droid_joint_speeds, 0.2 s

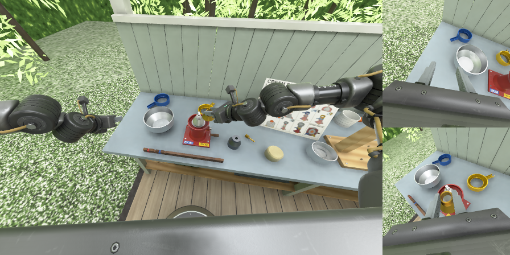R joints 96 42 -109 128 -27 -40 -65, 551 -109 1031, 64 51 -57, 62 -79 0, 28. L joints 101 62 -114 132 -47 -49 -39, 545 341 1009, 76 -2 -64, -3 -100 0, 50. Torso joints 760. Base. Camera 126 -3 1449, 62 -3 -78, -4 -100 0

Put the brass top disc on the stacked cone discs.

[-0.01, -0.08, 0.01, -0.10, 0.00, 0.03, 0.00, 1.00, -0.01, 0.00, 0.00, -0.01, 0.02, 0.01, -0.02, 0.54, 0.000, 0.000, 0.000, 0.00]
